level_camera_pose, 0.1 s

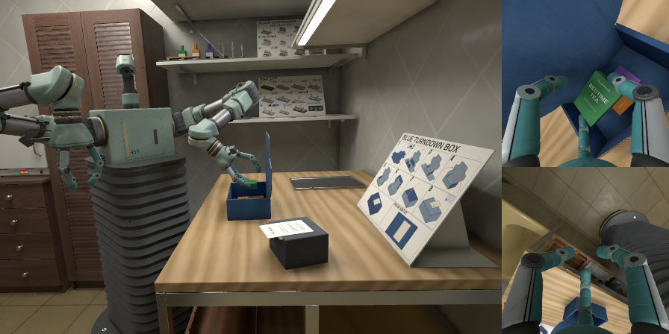R -448 169 727, 0 100 0, -10 0 99, 40, tips 0 -28 146, 24 14 147, -24 14 147. L -10 249 1040, 74 67 -3, -31 32 -89, 78, tips 0 47 150, 32 -18 147, -47 -31 146. Base. Camera 1218, -1 20 98, 100 4 0
R388542432500600500490500599040t500500500i500500500m500500500 L498562510574567497469532411078t500500500i500500500m500500500 B500500500

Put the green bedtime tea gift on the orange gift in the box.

L498570510574567497468531411063t500495500m505506500
